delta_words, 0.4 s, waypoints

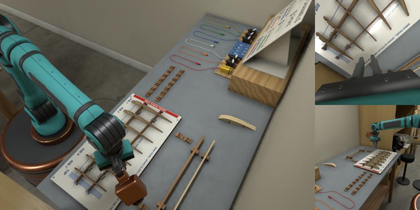R -158 729 323, 0 100 0, 92 0 40, 20. Camera 823, -3 77 63, 100 4 0

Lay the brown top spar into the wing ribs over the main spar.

R right 112 down 1 away 7 cw 29
